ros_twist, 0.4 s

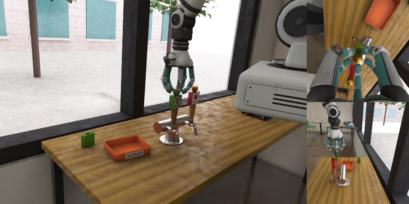R 440 -143 252, 0 0 -100, 54 -84 0, 39, tips 0 -27 146, 26 -8 146, 16 22 147, -17 23 146, -26 -9 147. Base. Camera 86 707 464, 45 -85 -28, -87 -48 7

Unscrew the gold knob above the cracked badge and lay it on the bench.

twist: {linear: {x: 0.000, y: -0.001, z: -0.001}, angular: {x: 0.00, y: 0.00, z: -1.98}}
gripper: {position: 0.040}
thumb: {thumb_x: 0.000, thumb_y: 0.000, thumb_z: 0.000}
index: {index_x: 0.000, index_y: 0.000, index_z: 0.000}
middle: {middle_x: 0.000, middle_y: 0.000, middle_z: 0.000}
ring: {ring_x: 0.000, ring_y: 0.000, ring_z: 0.000}
little: {little_x: 0.000, little_y: 0.000, little_z: 0.000}
cmd_vel: {linear: {x: 0.000, y: 0.000}, angular: {z: 0.000}}
